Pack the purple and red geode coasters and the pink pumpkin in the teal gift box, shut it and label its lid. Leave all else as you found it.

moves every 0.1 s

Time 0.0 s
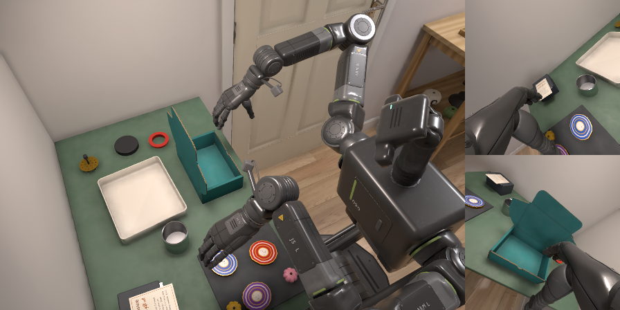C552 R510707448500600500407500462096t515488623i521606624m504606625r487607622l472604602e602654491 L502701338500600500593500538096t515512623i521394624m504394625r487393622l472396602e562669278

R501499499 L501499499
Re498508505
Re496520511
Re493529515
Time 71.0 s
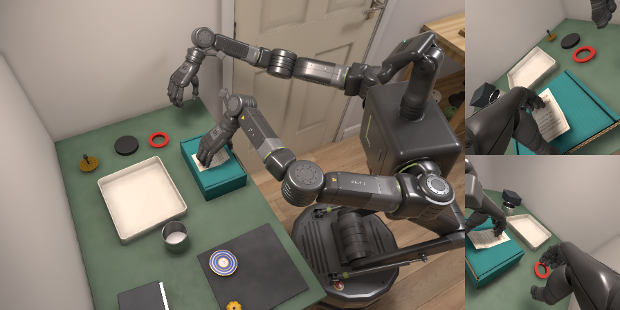C552 R468715479500598481434486426049t515515624i521578625m504579625r487580621l472582609e553698511 L493733435509600505591490541090t516519620i521415626m504412625r487410622l473408608e551688373

L504504500t500501500i501469496m501478499l500491497
L503505499t499486506i500479495m500480498l499494497
L503505499t500482507i500500501m500482499
L504504499t500489503i500509503
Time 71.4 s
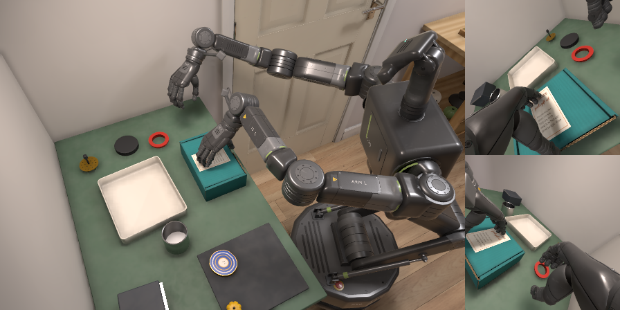C552 R468715479500598481434486426049t515515624i521578625m504579625r487580621l472582609e553698511 L494733435509600504591490541096t515509624i521392623m504399624r487400622l473404606e551688374

L504504499i500511503
L503504499
L503504499m499494500
L504504500m499496501
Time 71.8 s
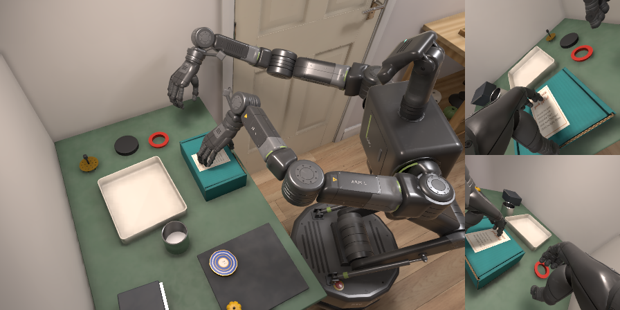C552 R468715479500598481434486426049t515515624i521578625m504579625r487580621l472582609e553698511 L495733436508600504591491541094t515506624i521400625m504392624r487400622l473404606e551688374

L505504500m499499501
L505504500m499501501
L505504500m499504502
L505504500m499507502
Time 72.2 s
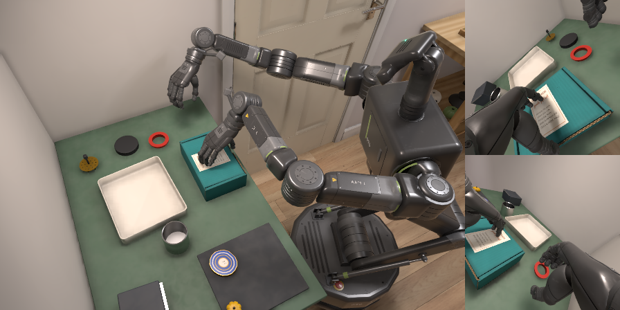C552 R468715479500598481434486426049t515515624i521578625m504579625r487580621l472582609e553698511 L496733436508600504591491541096t516506624i521400625m504389624r487400622l473404606e551688373

L506503500m499510502
L506503500m499513502
L506503501m500514503
L506503501m500513502
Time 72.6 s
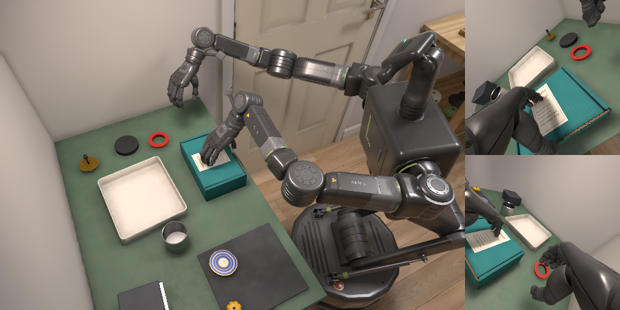C552 R468715479500598481434486426049t515515624i521578625m504579625r487580621l472582609e553698511 L497733436508600504591491541093t516506624i521400625m504396625r487400622l473404606e551688373

Lm500512502
Lm500511501
hold
Lm500509501
hold
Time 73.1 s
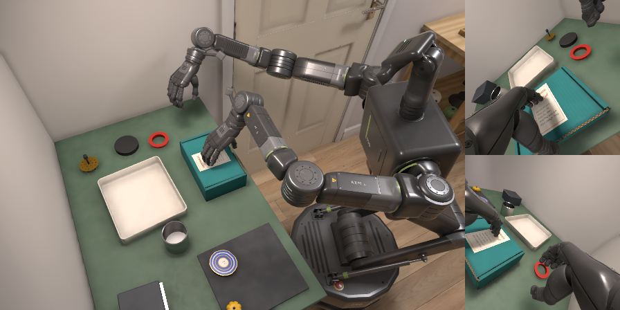C552 R468715479500598481434486426049t515515624i521578625m504579625r487580621l472582609e553698511 L497733437508600504591491541091t516506624i521400625m504400625r487400622l473404606e551688373

L504498500t499492500i500506500m500502500r500505500l500505502
L504489500i500512500m500501500r500511500e500492504
L498484498500500501500t500493500i500506500m500498500l500505502e501487503
L489487494498499504500t500495500i500505500m500498500r500505500e502489503
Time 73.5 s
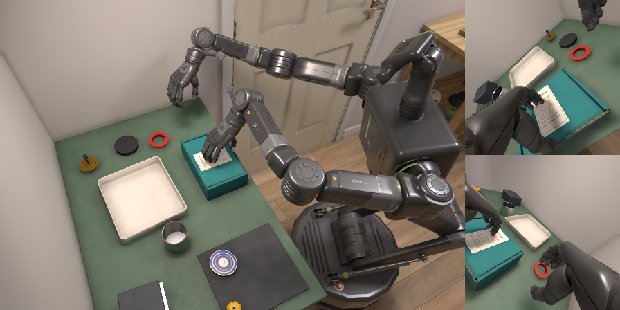C552 R468715479500598481434486426049t515515624i521578625m504579625r487580621l472582609e553698511 L497730437509600504591490541077t515498624i521410625m504401625r487410622l473410609e552685373

L484497491497499505500t500491501m500504500r500502500l500499500
L481503491497498506500t500497501m500502500l500499500
L485508492498499505500m500507500
L493511495t500502500
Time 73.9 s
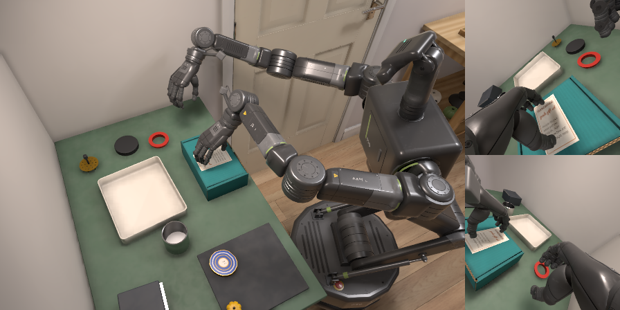C552 R468715479500598481434486426049t515515624i521578625m504579625r487580621l472582609e553698511 L490731434502600500590498543070t515493625i521412625m504405625r487412622l473410609e552685375

L499511497m500505500
L502510499m500505500
L502508500t500492500i500505500m500502500
L502506500t501483499i500509500m500503500
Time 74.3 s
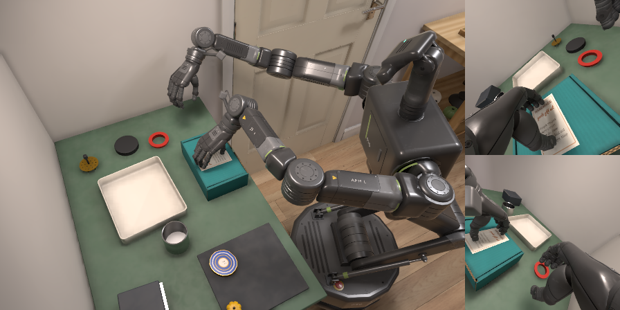C552 R468715479500598481434486426049t515515624i521578625m504579625r487580621l472582609e553698511 L489734433500600500590500543068t515494625i521412625m504410625r487412622l473410609e552687374

Lt501483499i500509500m500504500
Lt500508500i500497500m500503501
hold
L503505500i500495500m501502501
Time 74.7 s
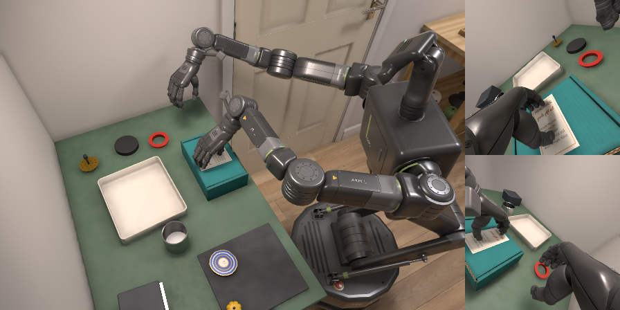C552 R468715479500598481434486426049t515515624i521578625m504579625r487580621l472582609e553698511 L489735433499600500590501543062t515489625i521415625m503410625r487412622l473410609e552687374

Li500495500m501503501
Li500496500
Lm501504501
L502503500t500504500i500494500m501500501r500496500l500497499
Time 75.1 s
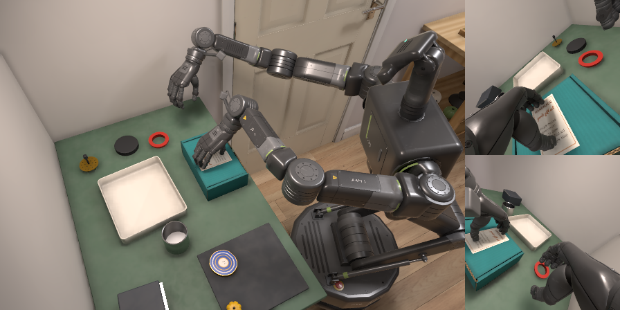C552 R468715479500598481434486426049t515515624i521578625m504579625r487580621l472582609e553698511 L489735433499600499590501543069t515494625i521410625m504411625r487412622l473410609e551687374

L502492500501500498500t500509499i500489499m501494501r500491500l500492497
L504478499t500508500i500490499m501492501
L508464495i500497500m500493500
L516459490t500502500i500502501m499497500e502478488
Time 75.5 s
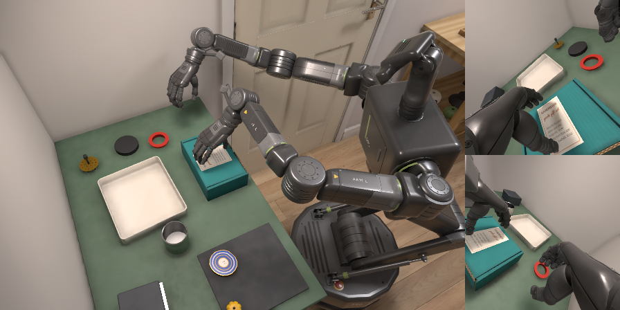C552 R468715479500598481434486426049t515515624i521578625m504579625r487580621l472582609e553698511 L491725432500600500590500543086t515503625i521401625m505403626r487403622l473403606e552684373

L524462484e503478478
L529468479i500502500e503481473
L532473477e504484471
L532474477e508476471
